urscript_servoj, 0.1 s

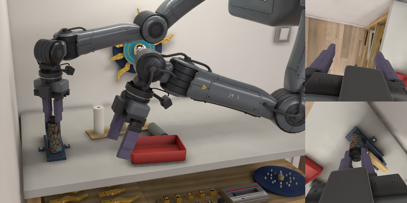R joints 47 -2 -5 40 -40 -86 -10, 645 -154 140, 0 0 -100, 82 -58 0, 24. L joints 7 5 -18 106 9 -92 10, 516 160 185, 36 0 -93, 0 -100 0, 94. Torso joints 615. Base. Camera 717 964 609, -31 -88 -35, -95 32 3
servoj([0.8224, -0.0336, -0.0918, 0.6951, -0.6962, -1.4978, -0.1736]) # right
rq_move(190) # right
servoj([0.1259, 0.0851, -0.3193, 1.8549, 0.1596, -1.6027, 0.1701]) # left
rq_move(0) # left
set_torso([0.615])
set_base([0.000, 0.000, 0.0000])

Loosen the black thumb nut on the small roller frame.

servoj([0.8929, -0.0056, -0.1513, 0.5858, -0.8764, -1.4178, -0.4827]) # right
rq_move(228) # right
